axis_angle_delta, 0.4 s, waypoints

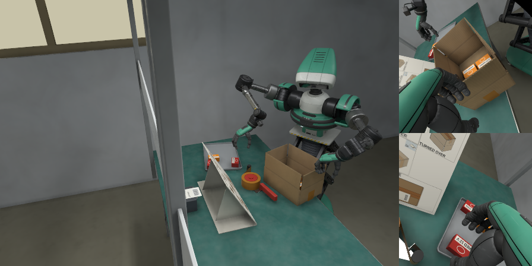R 539 -198 160, 9 9 -99, 72 -70 0, 56, tips 15 11 125, 21 82 125, 4 82 125, -13 83 122, -27 85 110. L 567 322 218, 1 0 -100, 25 97 0, 40, tips 15 -19 124, 21 -74 126, 4 -74 125, -12 -75 121, -27 -77 110. Base. Camera 1767 699 1021, -62 -64 -45, -70 71 -5

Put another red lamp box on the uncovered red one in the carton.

right position: 0.1 -5.5 -9.1; rotation: 0.01 0.00 -1.00 9.8; gripper: 5.6; thumb: 0.0 -0.1 0.0; index: 0.0 -0.1 0.0; middle: 0.0 0.0 0.0; ring: 0.0 0.0 0.0
left position: 0.0 0.0 0.0; gripper: 4.0; thumb: 0.0 0.0 0.0; index: 0.0 0.0 0.0; middle: 0.0 -0.1 0.0; little: 0.0 0.0 0.0
